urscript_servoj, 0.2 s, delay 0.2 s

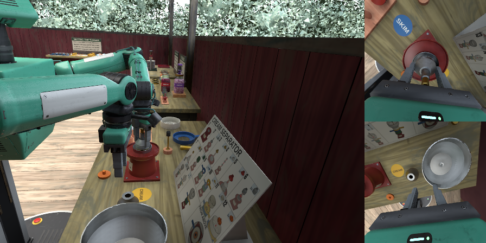R joints 127 62 -117 125 -74 86 -118, 456 -294 210, 0 -1 -100, -7 -100 1, 41. L joints 105 19 -104 107 101 -77 126, 499 2 135, 0 0 -100, 66 -75 0, 55. Torso joints 499. Base. Camera 532 -791 537, 15 92 -37, 99 -13 6
servoj([2.2108, 1.0801, -2.0420, 2.1736, -1.2851, 1.5029, -2.0580]) # right
rq_move(160) # right
servoj([1.8369, 0.3281, -1.8226, 1.8617, 1.7678, -1.3480, 2.1972]) # left
rq_move(128) # left
set_torso([0.499])
set_base([0.000, 0.000, 0.0000])

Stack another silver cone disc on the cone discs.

servoj([1.8352, 0.3289, -1.8238, 1.8608, 1.7665, -1.3477, 2.1954]) # left
rq_move(93) # left
set_base([0.000, 0.000, -0.0004])
